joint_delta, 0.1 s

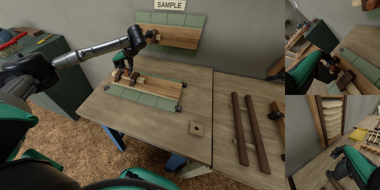R joints 35 30 -9 101 5 -80 88, 640 -339 142, 58 27 -77, 42 -91 0, 48, tips 15 15 125, 24 78 125, 6 78 125, -10 40 66, -21 39 59. L joints 76 49 -71 99 43 -112 112, 536 299 99, 1 0 -100, -29 -96 0, 27, tips 15 -25 124, 24 -67 125, 6 -67 126, -10 -40 66, -21 -39 59. Torso joints 257. Base. Head 22 44. Camera 124 29 466, 58 27 -77, 37 -93 -4

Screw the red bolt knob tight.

R500500500499501501500501i500500500m500500500r500500499l501500500 L501495499494501495498499t500502500i500504500m500500499r500500500l501500500 B500500500
